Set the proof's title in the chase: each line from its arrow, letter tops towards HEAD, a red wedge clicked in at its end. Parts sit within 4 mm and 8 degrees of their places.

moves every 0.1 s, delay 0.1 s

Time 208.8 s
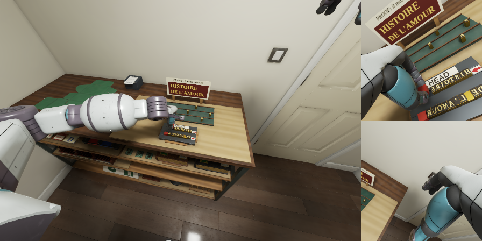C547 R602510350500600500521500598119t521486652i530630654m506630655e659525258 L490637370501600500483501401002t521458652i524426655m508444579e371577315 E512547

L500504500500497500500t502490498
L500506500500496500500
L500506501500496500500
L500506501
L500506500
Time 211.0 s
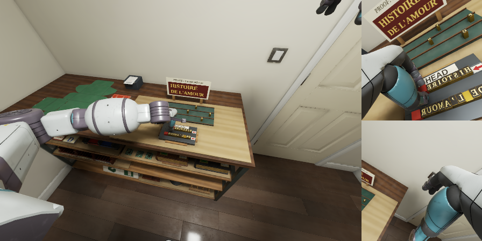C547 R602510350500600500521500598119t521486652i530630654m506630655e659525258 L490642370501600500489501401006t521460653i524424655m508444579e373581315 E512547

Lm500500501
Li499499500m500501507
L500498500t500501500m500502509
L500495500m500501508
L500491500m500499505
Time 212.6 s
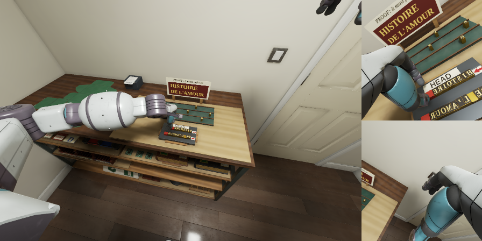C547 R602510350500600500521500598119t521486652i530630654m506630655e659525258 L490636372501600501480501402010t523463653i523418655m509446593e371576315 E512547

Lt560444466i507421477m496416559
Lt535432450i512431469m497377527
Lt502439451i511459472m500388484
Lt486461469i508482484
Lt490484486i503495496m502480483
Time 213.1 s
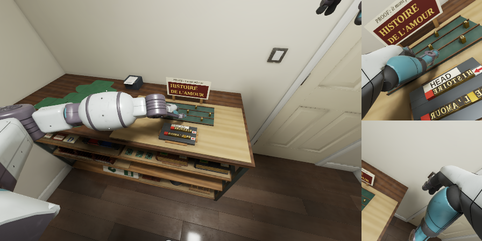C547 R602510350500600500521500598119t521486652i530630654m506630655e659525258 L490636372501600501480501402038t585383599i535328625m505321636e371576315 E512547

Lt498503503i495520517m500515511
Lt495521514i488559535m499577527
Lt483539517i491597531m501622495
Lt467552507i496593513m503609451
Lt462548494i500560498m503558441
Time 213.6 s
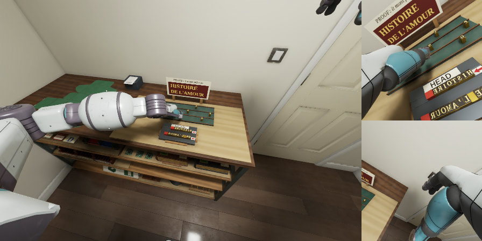C547 R602510350500600500521500598119t521486652i530630654m506630655e659525258 L490636372501600501480501402000t566401609i525399659m506414644e371576315 E512547

Lt471535491
Li500507498m501502490
Lt489509497i499497501m500500497
L500501501t489507496i498491501
L500503500t489509498
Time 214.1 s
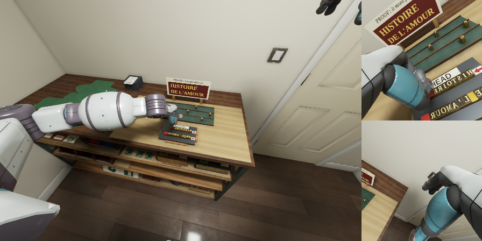C547 R602510350500600500521500598119t521486652i530630654m506630655e659525258 L490636372501600501480501402000t544436605i527450650m509446594e371576315 E512547

L500505500i498490501
L500506500t491510498i497488503
L500506500t496505497i499497501
L500506500t497502497i498496502
L500506500i499499502
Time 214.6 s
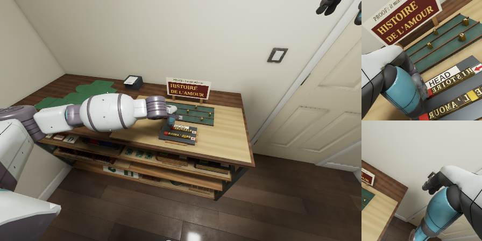C547 R602510350500600500521500598119t521486652i530630654m506630655e659525258 L489639372501600500480501402000t533447603i526440651m508445593e371577314 E512547

L500505499t498499499i499499501
L500505498t499499499i500502500
L499506498i500501500
L499508497i500502500
L499510497t499499499i500502501
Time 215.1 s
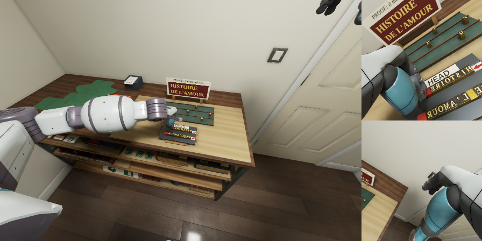C547 R602510350500600500521500598119t521486652i530630654m506630655e659525258 L489641372502600501480502402000t530446600i526439653m508445593e371578314 E512547

L498512496i500502500
L498514496i500503500
L498516495i501503499
L497518494
L497520494i501503499
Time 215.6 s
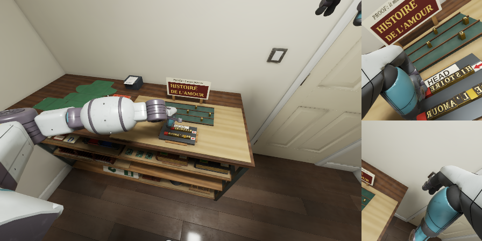C547 R602510350500600500521500598119t521486652i530630654m506630655e659525258 L489641372502600502480503402000t529445600i526441653m508445593e370579313 E512547

L497522493i500503499
R500501502 L500501501499500501500
Li500504498
hold
R499496499 L500501499i501504498
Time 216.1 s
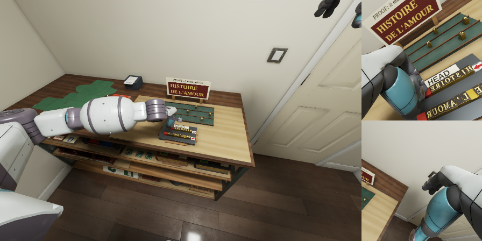C547 R602511349500600500521500598119t521486652i530630654m506630655e659525257 L489641372502600502480502402000t529445600i526442653m508445593e370579313 E512547

Li500503499
Li500503499
L500499498498500500500
L500493499i501506498
L498488497i501507497
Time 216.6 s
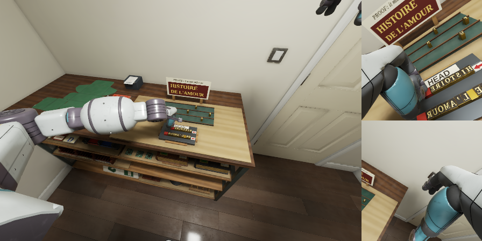C547 R602510350500600500521500598119t521486652i530630654m506630655e659525258 L489641372502600501480501402000t529445600i526441653m508445593e370578313 E512547

L491489489i500502499
L484495482500500501500i499496501
L481500479i499494503e482491485
L483502481
L489504487
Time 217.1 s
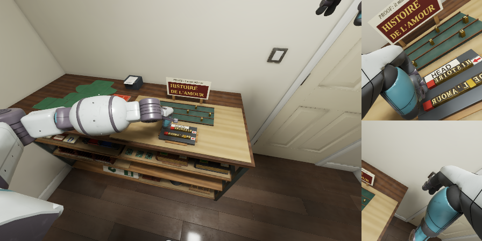C547 R602510350500600500521500598119t521486652i530630654m506630655e659525258 L483637365501600501480501402000t529445600i526441653m508445593e363574308 E512547

L495505494
L498502499
hold
hold
hold
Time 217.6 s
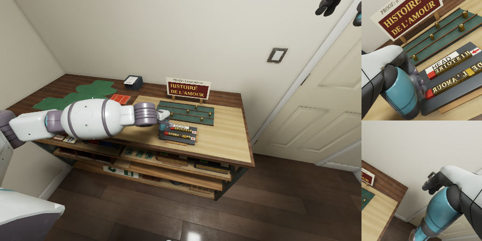C547 R602511350500600500521500598119t521486652i530630654m506630655e659525258 L480638362501600501480501402000t529445600i526440654m508445593e361574306 E512547

L500502500
L501503500
L501504500
L500505500
L500506500
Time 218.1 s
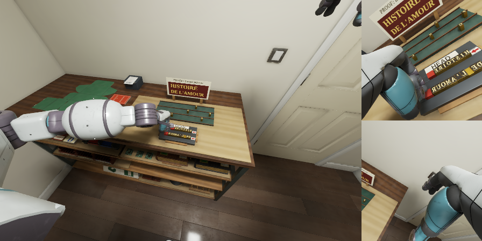C547 R602511350500600500521500598119t521486652i530630654m506630655e659525258 L481640362501600501480501402000t529445600i526440654m508445593e362575306 E512547

L500506500
L499506499
L499506498
L499508498
L499510498499500500500
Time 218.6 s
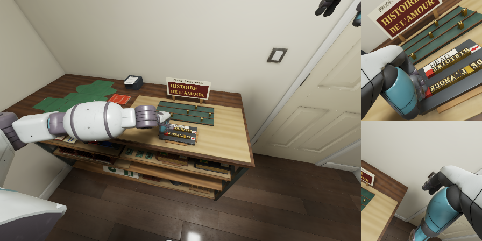C547 R602511350500600500521500598119t521486652i530630654m506630655e659525258 L481642362501600501480502402000t529445600i526440654m508445593e362576306 E512547

L498511497i500502499
L498513496i500501500
L497515495
L497518494i500499500
L497520494i500502499
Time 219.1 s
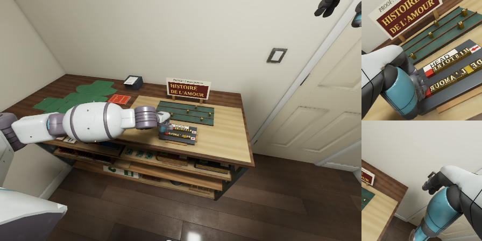C547 R602511350500600500521500598119t521486652i530630654m506630655e659525258 L480642362502600502480503402000t529445600i526441653m508445593e361576305 E512547

R499499502 L496522493i500501500
R499500502 L500501501499500501500
R499500502 Li500499500
L500502502i500503499
hold
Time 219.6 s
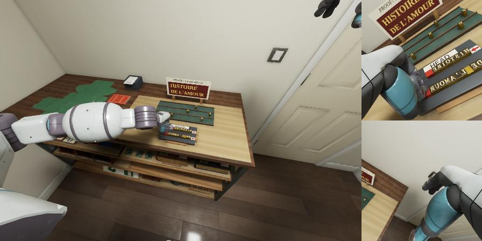C547 R602511350500600500521500598119t521486652i530630654m506630655e659525257 L481641362502600502480502402000t529445600i526442653m508445593e361577305 E512547

Li500499500
Li500501499
L500498500499500500500
L500492500i500501499
L500490500499500500500i499496501
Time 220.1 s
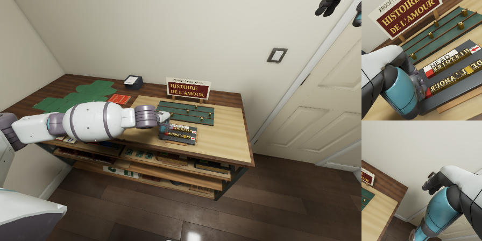C547 R602511350500600500521500598119t521486652i530630654m506630655e659525257 L481640362502600501480501402000t529445600i526442652m508445593e361576305 E512547

L500494499i500499501
L500499499i500499501
hold
Li500501500
Li500501500
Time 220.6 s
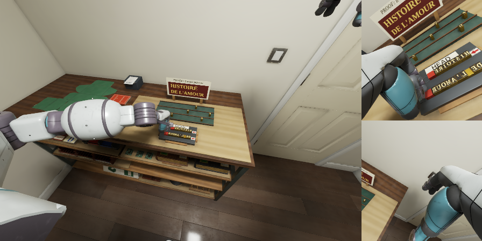C547 R602511350500600500521500598119t521486652i530630654m506630655e659525258 L481638362502600500480501402000t529445600i526440654m508445593e361575306 E512547

hold
L500501500i500501500
hold
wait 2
L500492500
L498483500
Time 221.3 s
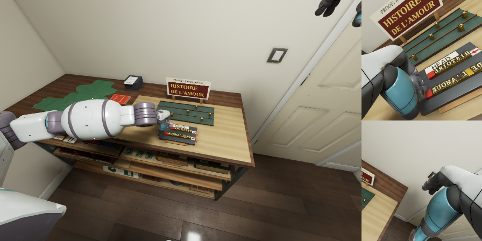C547 R602511350500600500521500598119t521486652i530630654m506630655e659525258 L481637362502600500480501402000t529446600i526440654m508445593e361575306 E512547

L492478501
L484478501e488482492
L472474502e479475483
L462468504e473469475
L458467503
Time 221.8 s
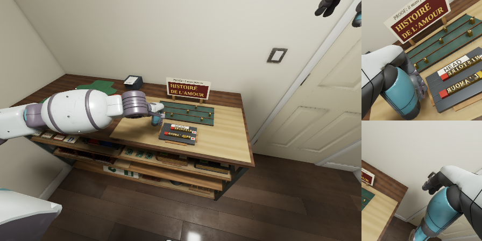C547 R602511350500600500521500598119t521486652i530630654m506630655e659525258 L469623363502600501480501402000t529446600i526440654m508445593e352564299 E512547

L459468503
L459472503499500501500
L460475504
L465480504
L470486503
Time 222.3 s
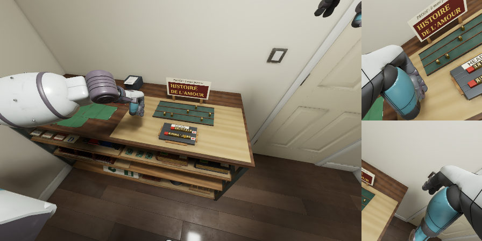C547 R602511350500600500521500598119t521486652i530630654m506630655e659525258 L448608365501600500480500402000t529446600i526440654m508445593e340551282 E512547

L478491502
L485496502
L493499501
hold
hold
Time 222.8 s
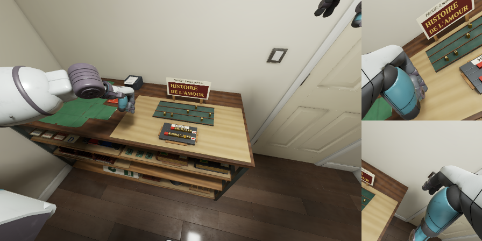C547 R602511350500600500521500598119t521486652i530630654m506630655e659525258 L441606366501600500480500402000t529446600i526440654m508445593e337548276 E512547

hold
hold
Lt500499509i499490503m500500505
Lt498509534i498473505m499498524
Lt494537552i498447503m498473550
Lt493565542i503445499m498434554
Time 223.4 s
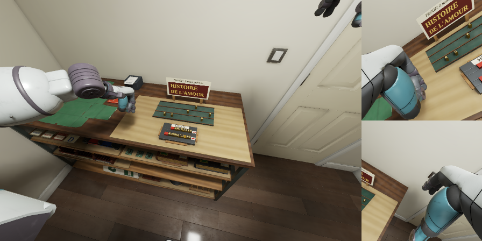C547 R602511350500600500521500598119t521486652i530630654m506630655e659525258 L441606366501600500480500402000t528448621i524423658m508446609e337548276 E512547

Lt494559519i505462496m499436535
Lt498533502i506479496m500456511
Lt499513497i503489497m500478500
hold
hold
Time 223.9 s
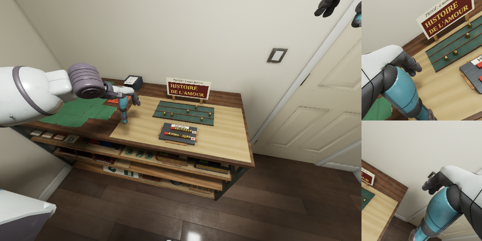C547 R602511350500600500521500598119t521486652i530630654m506630655e659525258 L441606366501600500480500402118t522512652i530373654m506374655e337548276 E512547

hold
hold
hold
hold
hold
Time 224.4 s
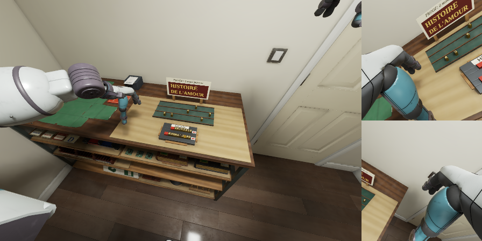C547 R602511350500600500521500598119t521486652i530630654m506630655e659525258 L441606366501600500480500402119t521514652i530370653m506370654e337548276 E512547

hold
hold
hold
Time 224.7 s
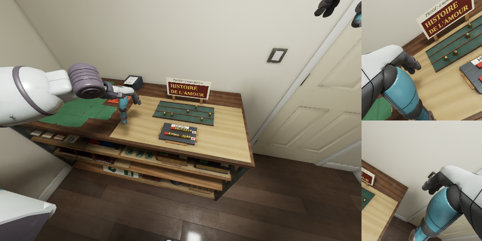C547 R602511350500600500521500598119t521486652i530630654m506630655e659525258 L441606366501600500480500402119t521514652i530370653m506370654e337548276 E512547

hold
hold
hold
hold
hold
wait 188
done
